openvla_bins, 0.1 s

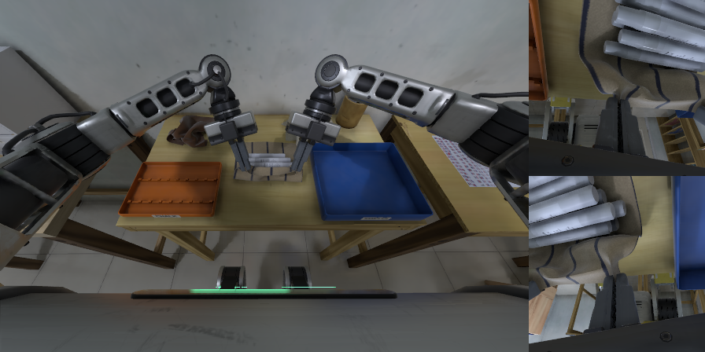R 83 -26 447, -28 88 39, 96 26 11, 2. L -49 -27 448, 27 88 38, 96 -25 -12, 2. Base. Head 0 56. Camera 440, 0 -56 -83

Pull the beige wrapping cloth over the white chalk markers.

128 123 131 124 129 128 8 128 123 132 124 128 128 0 128 128 128 128 128
